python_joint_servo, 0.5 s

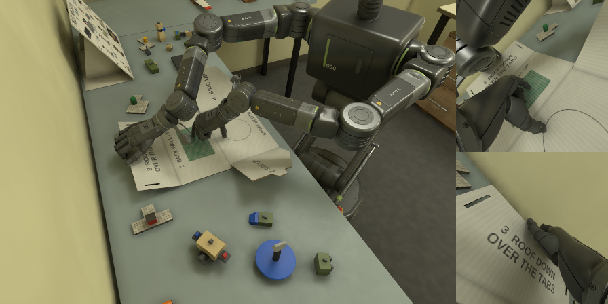R joints 100 35 -108 69 38 -59 75, 738 -327 12, 22 -29 -93, 91 -30 30, 0, tips 64 96 79, 23 80 104, 5 83 112, -14 82 106, -32 69 91. L joints 92 -6 -86 68 69 -54 32, 524 -223 16, -10 -10 -99, -67 74 -1, 61, tips 15 4 124, 15 -99 125, 6 -43 74, -10 -40 66, -21 -40 60. Torso joints 179. Base. Camera 998 300 714, -49 -45 -74, -68 74 0
right.servo_j([1.754, 0.608, -1.879, 1.202, 0.659, -1.024, 1.302])
right.gripper.move(0.000)
right.move_thumb(0.064, 0.096, 0.079)
right.move_index(0.023, 0.080, 0.104)
right.move_middle(0.005, 0.083, 0.112)
right.move_ring(-0.014, 0.082, 0.106)
right.move_little(-0.032, 0.069, 0.091)
left.servo_j([1.599, -0.104, -1.509, 1.190, 1.210, -0.951, 0.559])
left.gripper.move(0.061)
left.move_thumb(0.015, 0.004, 0.124)
left.move_index(0.015, -0.099, 0.125)
left.move_middle(0.006, -0.043, 0.074)
left.move_ring(-0.010, -0.040, 0.066)
left.move_little(-0.021, -0.040, 0.060)
torso.move(0.179)
base.move(0.000, 0.000, 0.000)

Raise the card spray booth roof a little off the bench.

right.servo_j([1.909, 0.730, -1.869, 1.579, 0.693, -1.276, 1.356])
right.move_thumb(0.065, 0.095, 0.081)
right.move_middle(0.005, 0.084, 0.111)
right.move_ring(-0.013, 0.074, 0.104)
left.servo_j([1.582, -0.097, -1.523, 1.196, 1.193, -0.937, 0.570])
left.gripper.move(0.046)
left.move_thumb(0.017, -0.002, 0.125)
left.move_index(0.015, -0.097, 0.125)
left.move_little(-0.021, -0.039, 0.060)
torso.move(0.178)
